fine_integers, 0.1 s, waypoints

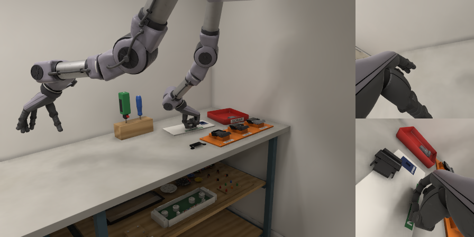R 187 -560 810, -8 7 -99, -79 -61 2, 0, tips 16 40 107, 21 54 108, 5 43 68, -11 40 61, -27 37 55. L 623 5 996, 0 0 -100, -100 0 0, 96, tips 15 12 123, 26 -105 124, 5 -106 125, -16 -106 122, -40 -102 103. Base. Camera -12 842 1298, 18 -94 -29, -98 -18 -3
18679,-56049,81037,-27872,13794,1568,0,1612,3976,10677,2149,5353,10774,500,4341,6850,-1143,4020,6076,-2709,3744,5499,62306,513,99596,22215,-22213,4,9600,1503,1196,12309,2592,-10542,12444,500,-10618,12530,-1611,-10633,12168,-3972,-10202,10319,0,0,0

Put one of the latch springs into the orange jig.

18674,-56040,82722,-27869,13791,1578,0,1620,4023,10708,2190,5324,10691,500,4342,6631,-1142,4072,5861,-2709,3795,5342,62286,502,99581,22219,-22212,11,9600,1500,1195,12309,2592,-10541,12444,500,-10617,12530,-1612,-10633,12168,-3972,-10201,10319,-21,2,0
